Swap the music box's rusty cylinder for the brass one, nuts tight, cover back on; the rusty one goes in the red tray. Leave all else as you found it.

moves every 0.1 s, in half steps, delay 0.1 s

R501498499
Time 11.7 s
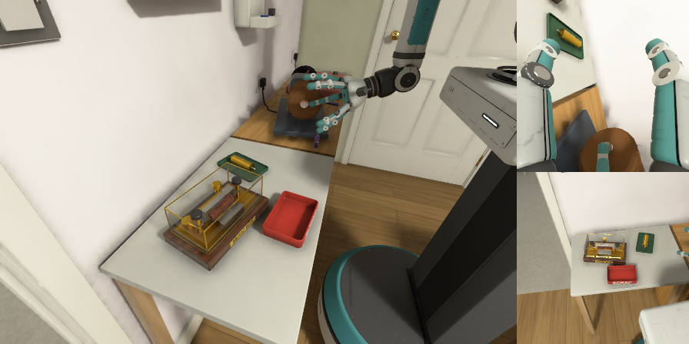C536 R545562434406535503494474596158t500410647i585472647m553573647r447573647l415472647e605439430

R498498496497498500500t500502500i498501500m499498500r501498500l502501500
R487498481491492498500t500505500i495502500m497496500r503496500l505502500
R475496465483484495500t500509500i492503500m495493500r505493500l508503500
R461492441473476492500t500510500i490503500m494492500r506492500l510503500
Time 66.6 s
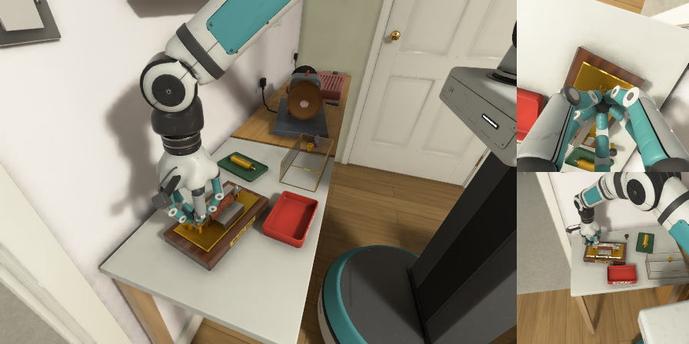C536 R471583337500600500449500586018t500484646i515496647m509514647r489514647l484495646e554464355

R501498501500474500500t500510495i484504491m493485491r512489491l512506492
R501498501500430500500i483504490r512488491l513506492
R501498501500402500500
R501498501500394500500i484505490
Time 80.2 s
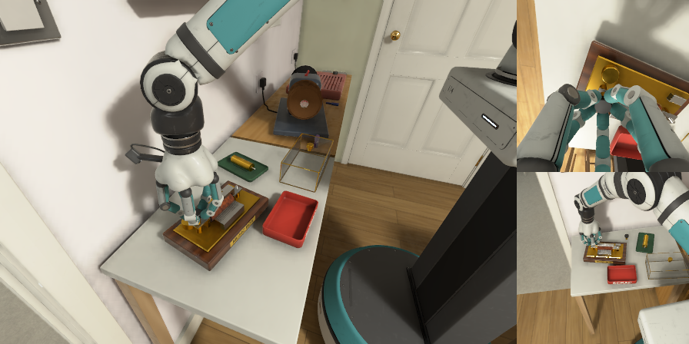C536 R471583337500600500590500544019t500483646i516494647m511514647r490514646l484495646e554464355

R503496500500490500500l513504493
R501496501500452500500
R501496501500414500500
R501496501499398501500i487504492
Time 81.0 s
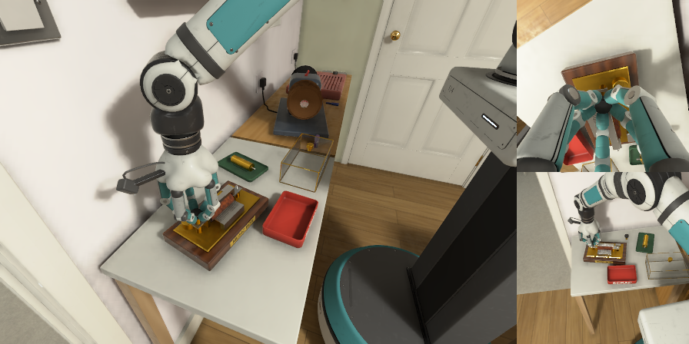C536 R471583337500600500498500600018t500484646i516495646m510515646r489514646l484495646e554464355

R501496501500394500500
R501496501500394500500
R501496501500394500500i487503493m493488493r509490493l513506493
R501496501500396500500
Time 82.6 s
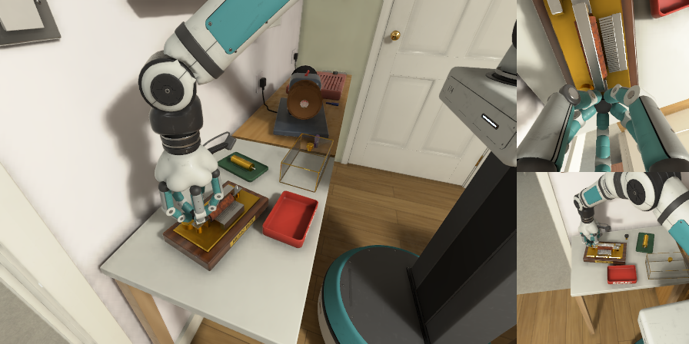C536 R471583337500600500505500400018t500483646i516494647m511514646r490514646l484495646e554464355

R503496500500394500500
R503496500500394500500
R503496500500394500500
R503496500500396500500t500508496i489504494m493490494r507492495l511505494
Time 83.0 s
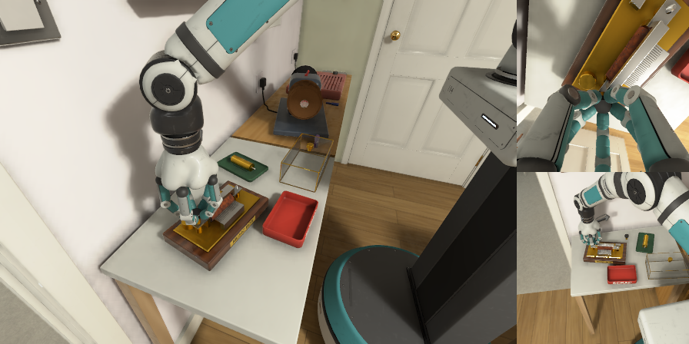C536 R471583337500600500575500434018t500483646i516494647m511514647r490514646l484495646e555464355

R503498500500396500500t500503499i495502498m497496498r503497498l505502498
R503498500500396500500t500499500i500499500m500500499r499500500l499500500
R503498500500426500500m500501500
R501498501500468500500t500499500i500500499r499501500l499500500
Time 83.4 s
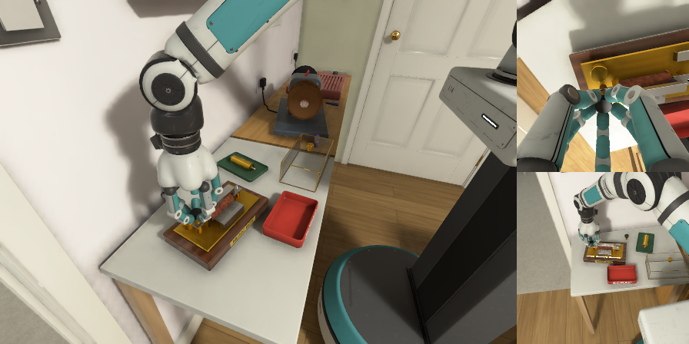C536 R471582337500600501600500497021t500482647i518494647m512515647r489515647l483494647e555464355

Ri500500499m501500500l499500500
Rt500498499i501499499m502501499r499502499l498499499
Rt500495499i505498499m503503499r497504499l495498499
Rt500495500i505498499m503504499r497504500l495498500
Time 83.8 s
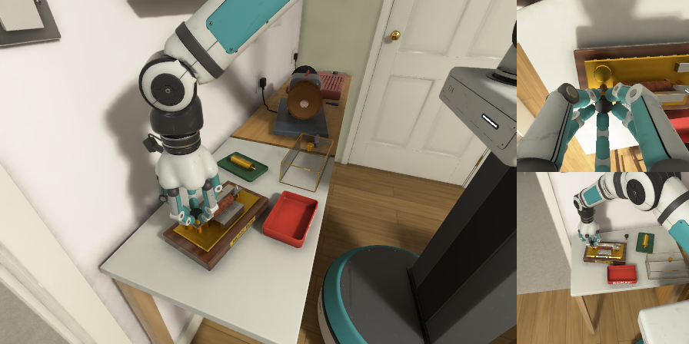C536 R471583337500600501600500501025t500480646i519493646m513517646r488516646l481494646e554464355

R503496503499528501500i504499500m502503500r498503501
R504494501499570501500
R504492501500596500500
R501492501500602500500m499500500
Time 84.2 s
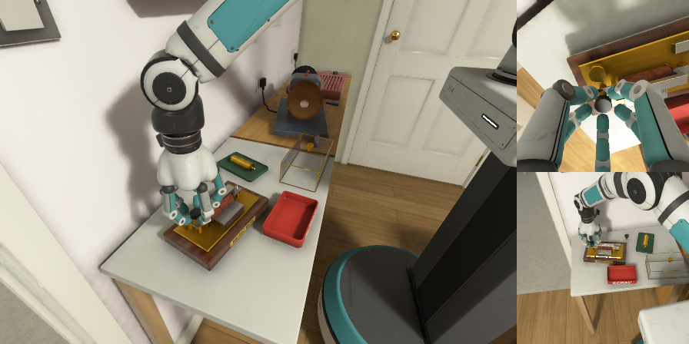C536 R471582337500600500591500458032t500476647i523492646m515519646r486519647l478492646e555463355

R501492501500602500500i500501500
R501494501500604500500
R501496501500604500500
R501498501500602500500
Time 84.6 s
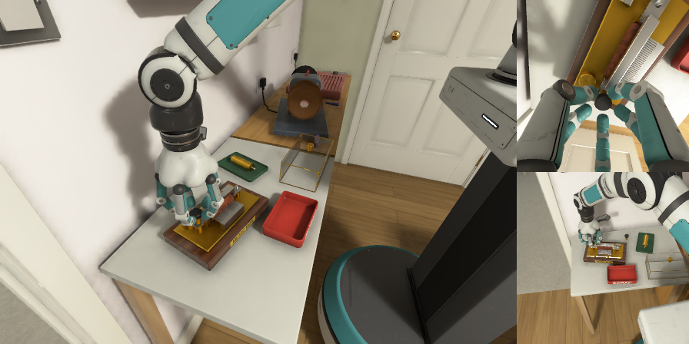C536 R471581337500600501535500406032t500476647i523493646m514519646r486519647l478492646e555463355

R503498500500602500500
R504498501500604500500
R503498503500604500500
R503496503500604500500
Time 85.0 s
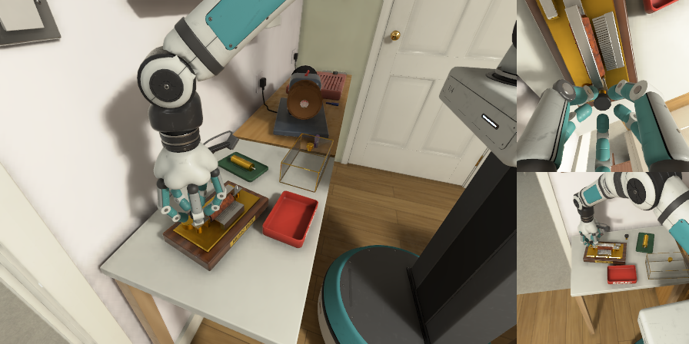C536 R471581337500600500459501409032t500476647i523493646m514519646r486519647l478492646e555463355

R501498501500604500500
R503498500499602501500
R503498500499602501500
R503496503500604500500
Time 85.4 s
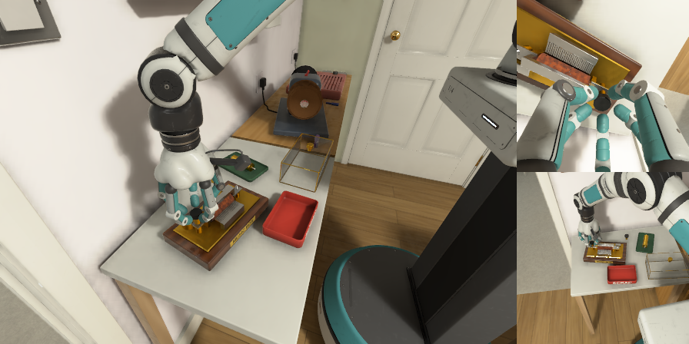C536 R471581337500600500407500464032t500476647i523493646m514519646r486519647l478492646e555463355

R501496501500604500500
R501498501500604500500
R501498501500604500500
R503498503500602500500
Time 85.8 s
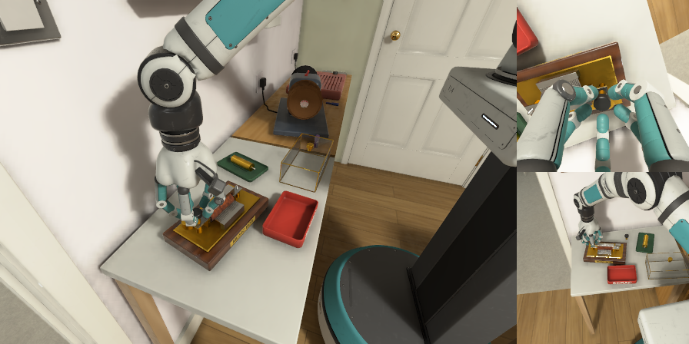C536 R471581337500600500409500540032t500476647i523493646m514519646r486519647l478492646e555463355

R503496503500602500500
R503496500500604500500
R503498500500604500500
R503500500500604500500
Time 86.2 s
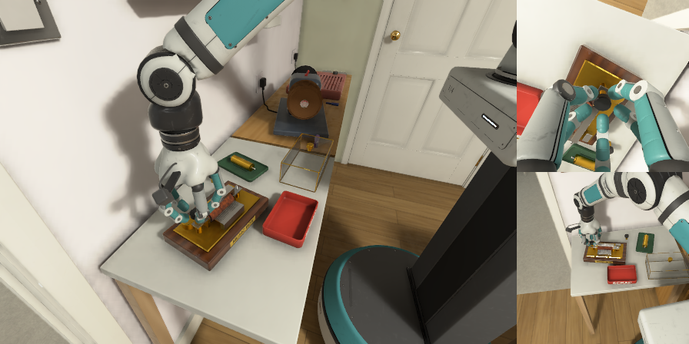C536 R471581337501600500463500593032t500476647i523493646m514519646r486519647l478492646e555463355

R503500503500604500500
R503502503501602501500
R501502501501602501500
R503502500499604501500t500502500i499500500r501498500l501501500
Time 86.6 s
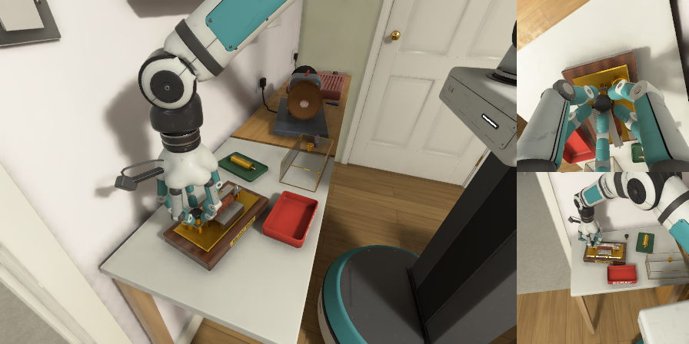C536 R471582337500600500539500592032t500476647i523493646m514519646r486519647l478492646e555464355

R501500501499604501500t500505500i496501500m498497500r503496500l504502500
R503498503500602500500
R501498501500572500500t500505500i496501500m498497500r503496500l505502500
R503498500500530500500t500505500i496501500m498496500r504496500l505501500
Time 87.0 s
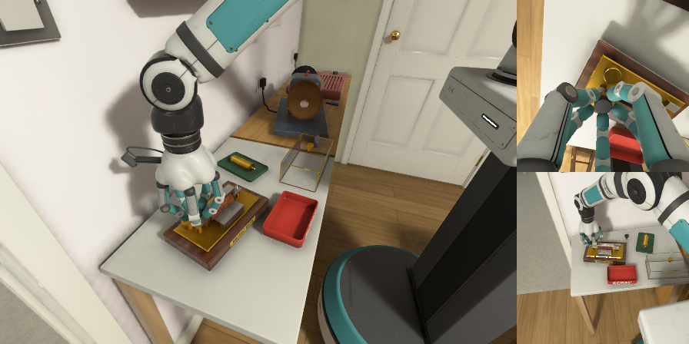C536 R471583337500600500589500546023t500481647i520494646m512517646r488516647l481494647e554464355

Rt500505500i496501500m498497500r503496500l505501500
Rt500500499i496501500m498496500r500500499l505502499
Rt500503499i498501499m498498499r502496498l503501499
R503498503500468500500t500507497i493502496m495494496r506492495l508503496
R501498501500426500500t500511495i489504493m493490493r509488493l512504493
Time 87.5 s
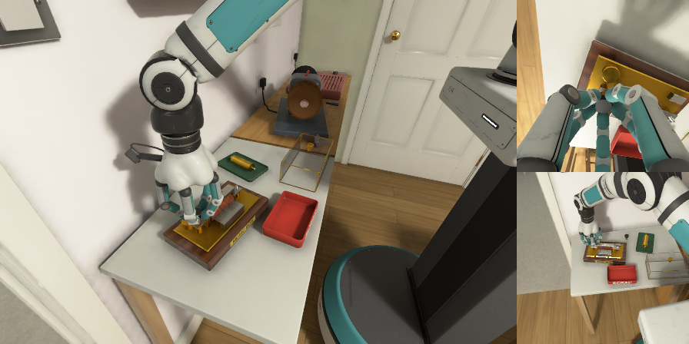C536 R471582337500600500589500546021t500482647i518494647m511515647r489515647l484495647e555464355

R501498501500402500500t500508496i491502495m495492495r507491495l510504494
R501498501499396501500t500508495i490502494m495491494r508490493l511504493
R501498501499394501500t500510495i488502494m493489493r509488492l512505492
R501498501500394500500r510488492l513505492
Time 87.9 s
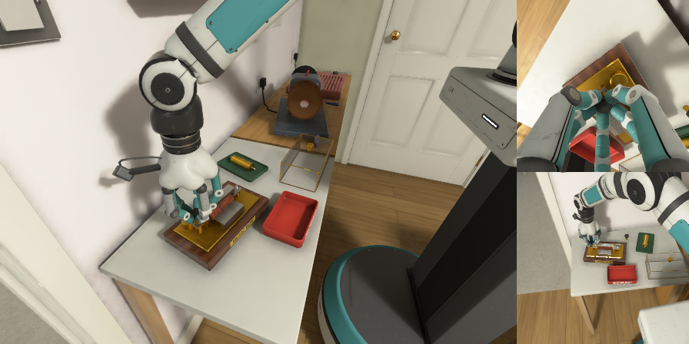C536 R471583337500600500536500593019t500484647i517495646m510515646r490514647l484495647e554464355

R501496501500394500500
R501496501499396501500t500510494
R501498501499396501500
R500496500500394500500
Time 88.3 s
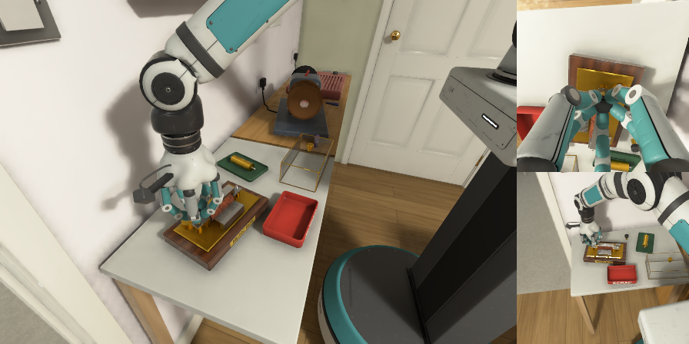C536 R471583337500600500459501591018t500484647i517495646m510515646r490514647l485495646e555464355

R500496500500394500500
R500496500499394501500
R500496500499394501500
R500496500500396500500
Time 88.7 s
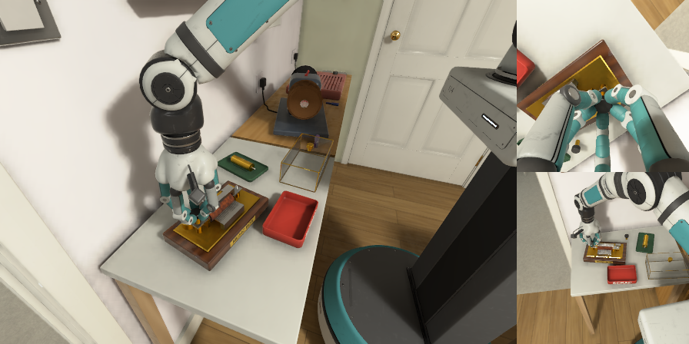C536 R471582337500600500406500534018t500483646i517495646m510515646r490514647l484495646e554464355

R501496499500396500500
R503498500500394500500
R503498500500394500500
R503498500500396500500
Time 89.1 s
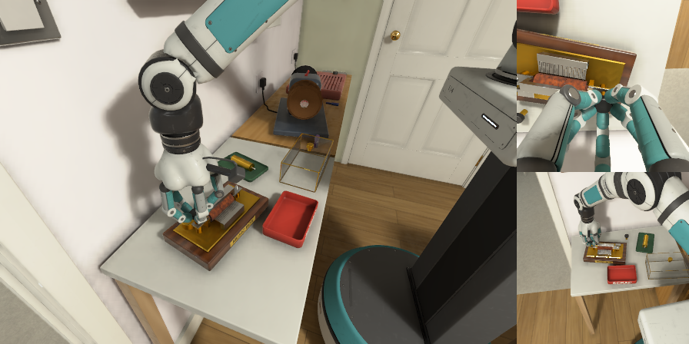C536 R471582337500600500410501457018t500483646i517494646m511515646r490514647l485495646e554464355

R503498500500396500500
R503498500500394500500
R503496500500394500500
R503496500499394499500
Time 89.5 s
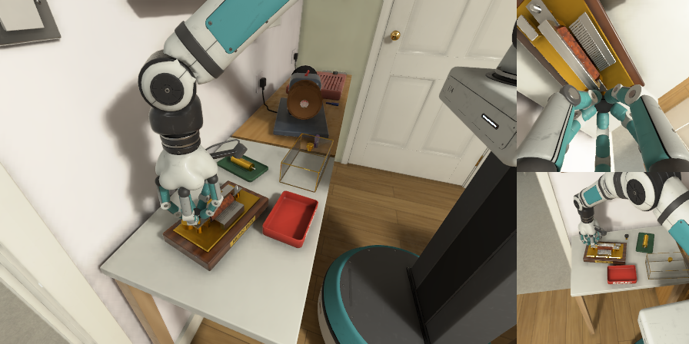C536 R471582337500600501468501405018t500483646i517494646m511515646r490514647l485495646e554464355

R503498503499396499500
R503498503499396501500
R504498501499394501500
R503496500500394500500
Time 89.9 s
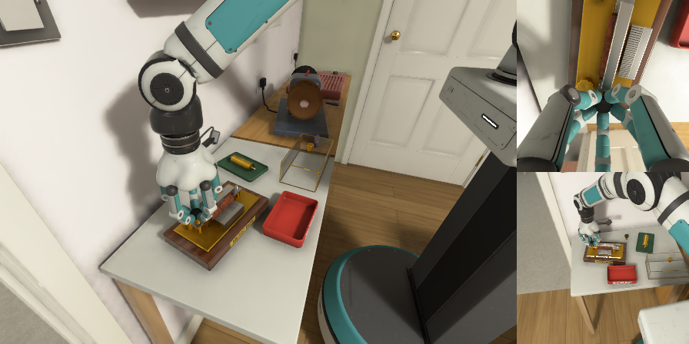C536 R471582337500600500545500411018t500483646i517494646m511515646r490514647l485495646e555463355

R501496501500396500500
R501498501500396500500
R503498503500396500500
R501496501500410500500
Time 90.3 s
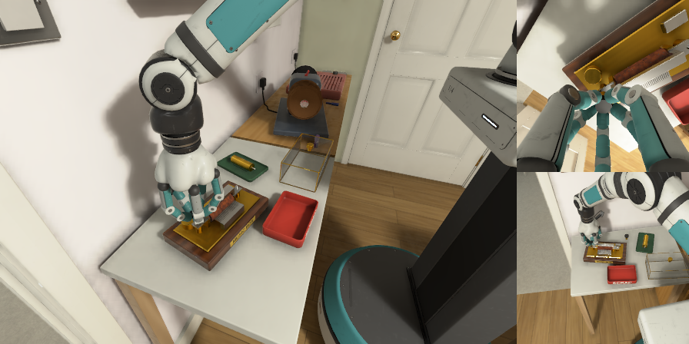C536 R471582337500600500595500469018t500483646i517494646m511515646r490514647l485495646e555464355

R501496501500452500500
R503498503500486500500
R503498503t500507497i492502496m496492496r507493495l509504496
hold
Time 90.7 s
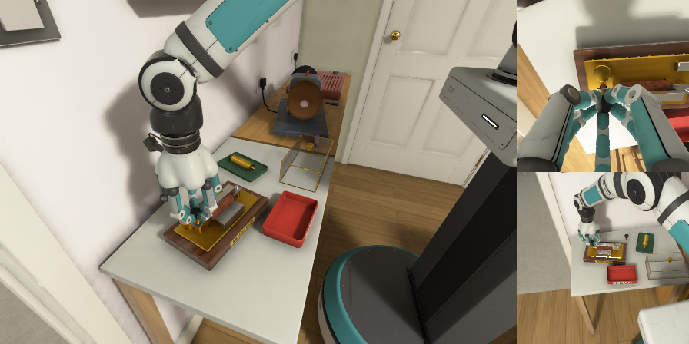C536 R471582337500600500600500500018t500483646i517494646m511515646r490514647l485495646e554464355

R501496501l508504495
R501494501m495493495
hold
R504494501
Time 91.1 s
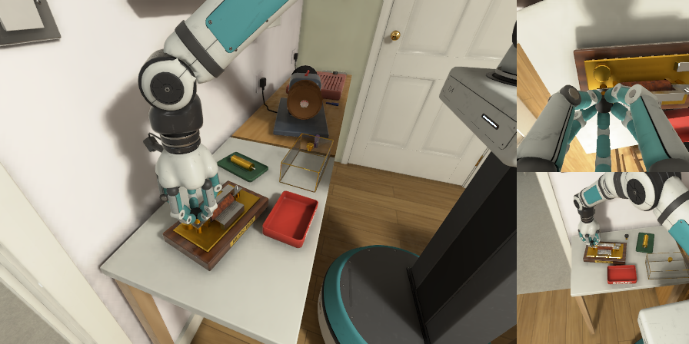C536 R471582337500600500600500500019t500483647i517494646m512515646r491514647l485496646e555464355

Ri491503495m494492495r506492495l508502496
hold
R501498501
hold
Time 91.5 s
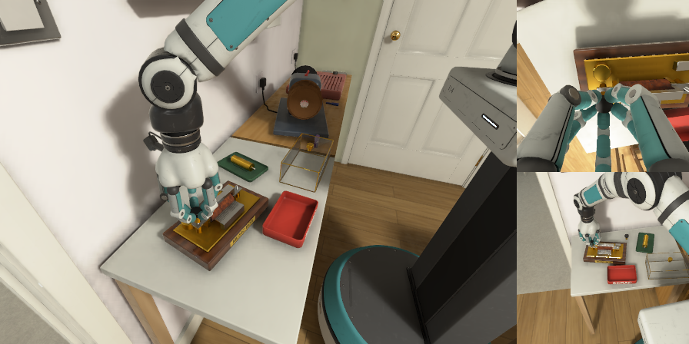C536 R471582337500600500600500500019t500483647i517494646m512515646r491514647l485495646e555463355

hold
R501488501
R506478500499506501500
R519478487499526501500
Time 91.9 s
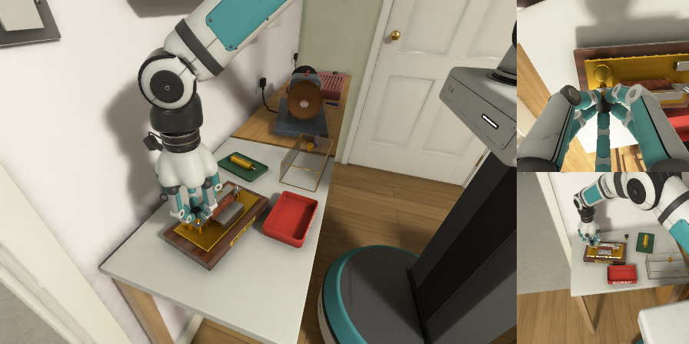C536 R471580337500600500600500499019t500483647i517494646m512515646r491514647l485495646e555462355

R532486475500550500500i491504495m493493495r505492495
R539496468500568500500
R540506466500580500500t500509495i489504494m492491494r507490494l510502494
R539508468500584500500t500510495i488504493m492489493r508489493l512503493
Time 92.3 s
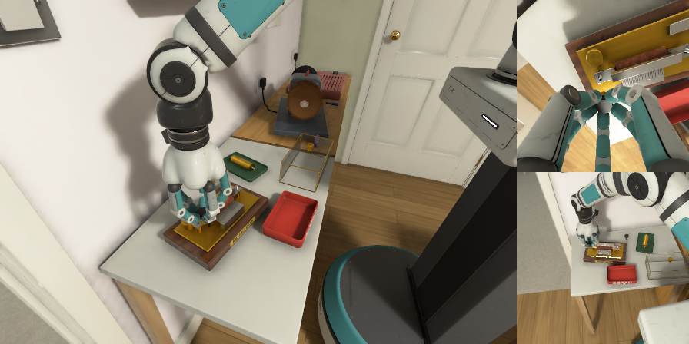C536 R477579331500600500591500460019t500483647i517495646m511515646r490514647l484495646e559457352

R538510472500584500500i487504493r509488493
R534510474500584500500t500510495
R532508475499586499500
R532508475499586499500
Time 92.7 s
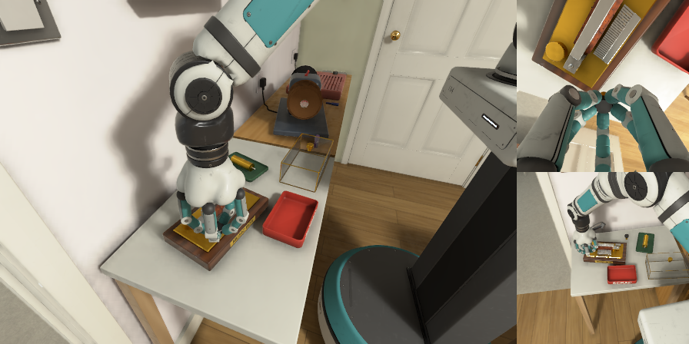C536 R485582325500600501549501413018t500484647i517495646m511515646r490514647l485495646e561455349

R531510477500584500500
R531510477500584500500
R531508477500586500500
R528506477500586500500
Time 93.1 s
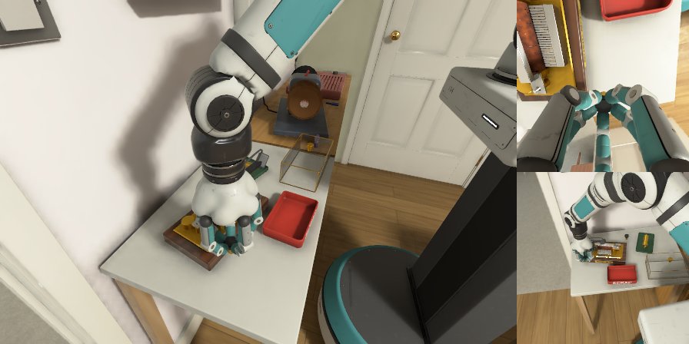C536 R491584319500600500487500401018t500484647i517495646m511515646r490514647l485495646e563453346

R530508476500584500500
R530508476500584500500
R531508477500586500500
R531508477500586500500
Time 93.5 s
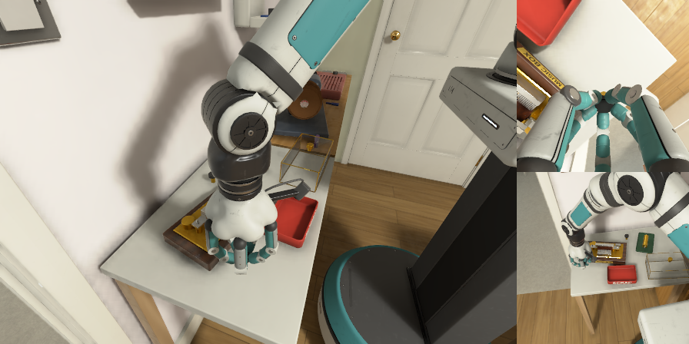C536 R497586314500600501430501428018t500484647i517495646m511515646r490514647l485495646e565452342

R531510477500584500500
R532512475499584501500
R535512472499586501500
R538514472499586499500r509488492l511504494
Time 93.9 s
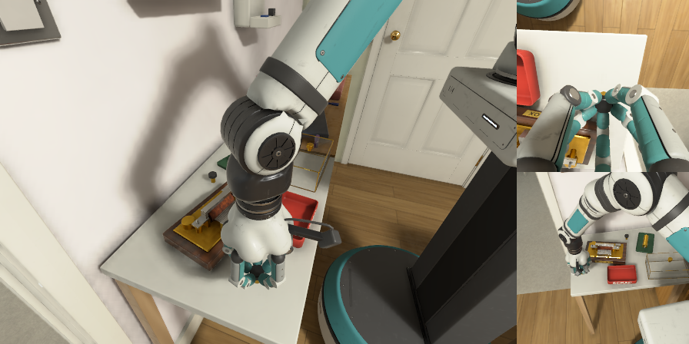C536 R504589308500600500401500484018t500484647i517495646m511515646r490514647l485495646e567452339

R539518471499584499500
R538524472500576500500
R534528474500564500500
R519526485500540500500
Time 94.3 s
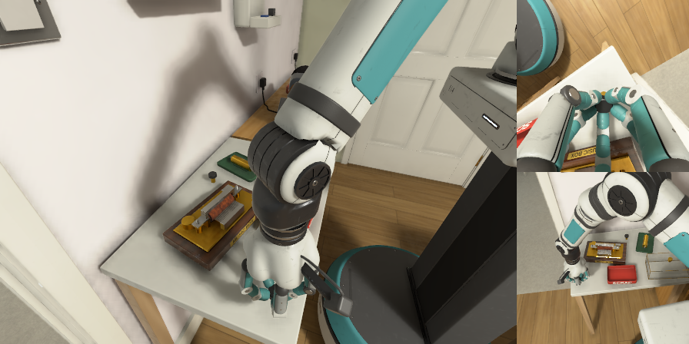C536 R512594301501600500409500542018t500484647i517495646m511515646r490514647l485495646e568454334

R507520495499516501500
R503510503t500509495i490503494m493491494r508490493l510504495
Rt500507496i492502496m495492495r507492494l507503496
R501498501500500500500t500508496i491502495m494492495r507491494l508503496
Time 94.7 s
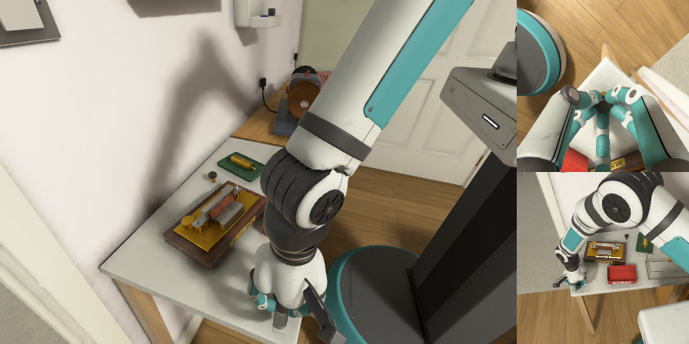C536 R513598300500600500415500553018t500484647i517495646m511515646r490514647l484495646e568455333

Rt500507497i491502496r507492495
Rt500506497i494502497m496494497r505494496l506502497
Rt500502499i498501499m499498499r502498499l502501499
Rt500500499i500500499m500501500r500501500l499500500
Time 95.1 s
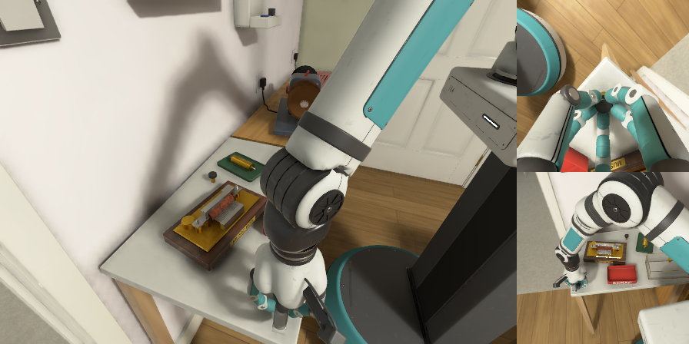C536 R513598300500600500416500554019t500483647i518494646m511515646r490514647l484495646e568455333

Rt500499500i501500500
Rm500501500r499501500l499500500
Rt500499500i501500500m501501500l499500500
Rt500497500i503499500m502502500r498502500l497499500
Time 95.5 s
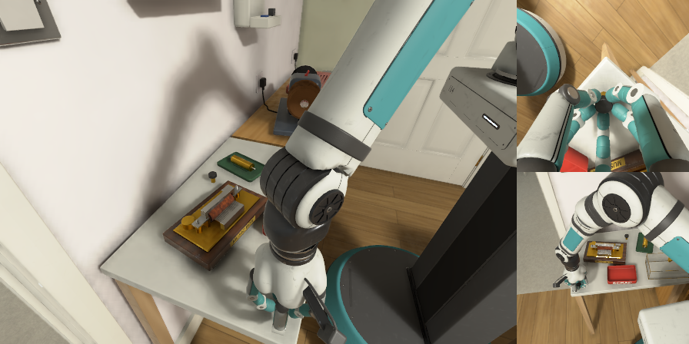C536 R513598300500600500416500553023t500482647i519494646m512517646r489516647l483495647e568455333

Rt500492500i507498500m504506500r495506500l493498500
Rt500493500m504505500r496505500
Ri504498501m502503500l495498500
Rt500499500i501499501
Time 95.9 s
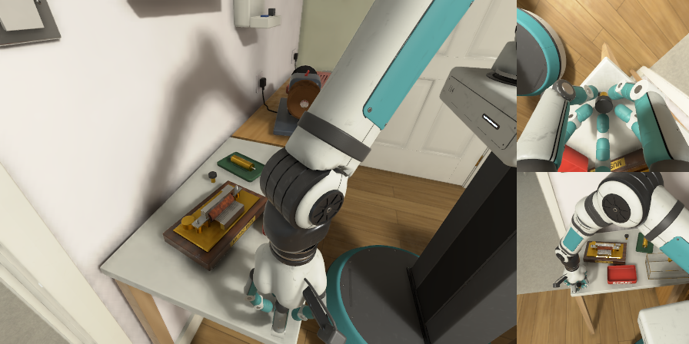C536 R513598300500600500416500553035t500474647i525492646m516521646r485521647l477493647e568455333

hold
R501494501m499499500
R501480501
R500466506
R489460525
